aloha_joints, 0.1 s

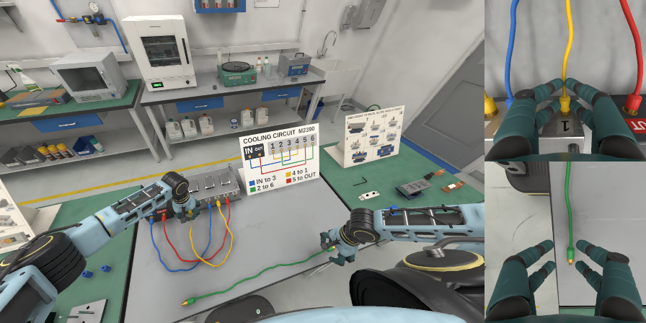R joints 22 100 -79 128 54 -41 45, 219 -393 60, 0 0 -100, 100 1 0, 32, tips 19 -24 131, 19 24 131, -19 24 131, -19 -24 131. L joints 58 22 -82 71 63 -76 -41, 506 105 56, 1 0 -100, 2 100 0, 1, tips 19 7 132, 19 -10 131, -19 -13 130, -19 13 130. Torso joints 834. Base. Camera 132 -24 715, 67 -19 -72, -27 -96 0
[1.009, 0.386, -1.437, 1.235, 1.094, -1.321, -0.713, 0.01, 0.019, 0.007, 0.132, 0.019, -0.010, 0.131, -0.019, -0.013, 0.130, -0.019, 0.013, 0.130, 0.376, 1.738, -1.377, 2.230, 0.947, -0.720, 0.789, 0.28, 0.019, -0.024, 0.131, 0.019, 0.024, 0.131, -0.019, 0.024, 0.131, -0.019, -0.024, 0.131, 0.834, 0.000, 0.000, 0.000]

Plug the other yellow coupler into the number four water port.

[1.008, 0.384, -1.437, 1.231, 1.094, -1.321, -0.715, 0.00, 0.018, -0.010, 0.120, 0.019, 0.017, 0.113, -0.019, 0.013, 0.114, -0.019, -0.013, 0.115, 0.375, 1.739, -1.378, 2.232, 0.945, -0.719, 0.791, 0.29, 0.019, -0.024, 0.131, 0.019, 0.024, 0.131, -0.019, 0.024, 0.131, -0.019, -0.024, 0.131, 0.834, 0.000, 0.000, 0.000]
